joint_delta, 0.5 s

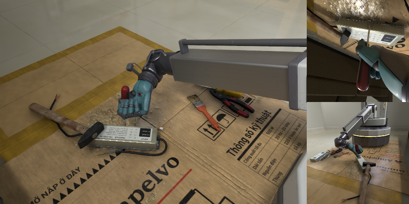R joints 5 67 312 -114 101 -101, 744 157 162, -7 95 32, -31 28 -91, 0, tips 38 91 58, 19 31 75, 5 29 74, -8 26 68, -21 28 64. Torso joints 10. Camera 325 434 655, 51 -53 -68, -72 -69 0

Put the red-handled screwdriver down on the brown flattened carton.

R501501505500501501500t499501498i501501499m500500500r500500500l500500500
